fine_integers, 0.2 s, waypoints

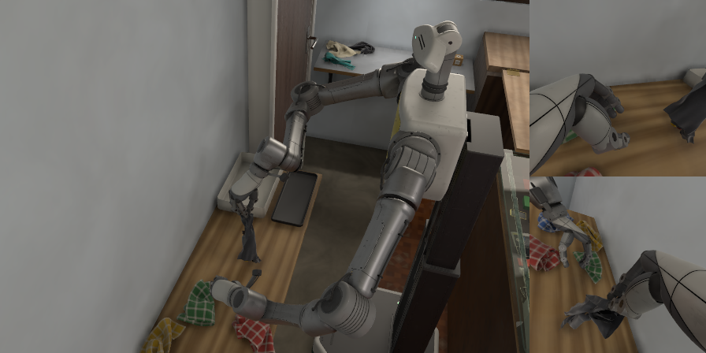R 545 188 249, 0 -1 -100, 66 76 -1, 0, tips 17 40 135, 25 53 135, 6 52 136, -11 51 132. L 537 360 87, 0 -65 -76, -100 0 0, 36, tips 14 -24 134, 25 -76 135, 6 -77 135, -11 -77 132. Base. Camera 178 1222 1371, 21 -72 -66, -96 -29 1
54475,18751,24893,10984,29430,-100,0,1679,4032,13486,2459,5263,13521,628,5242,13627,-1113,5124,13174,53655,35986,8687,18168,-18126,6656,3586,1431,-2447,13382,2468,-7647,13523,629,-7658,13528,-1123,-7748,13153,0,0,0

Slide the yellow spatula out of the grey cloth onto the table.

55083,18194,24996,8709,30211,26,12,1977,6429,12500,2164,4093,13043,573,4480,13230,-1114,5118,13174,54416,34724,8770,17823,-17781,7085,3548,1478,-2430,13369,2464,-7669,13509,631,-7589,13549,-1126,-7742,13157,-1,1,3
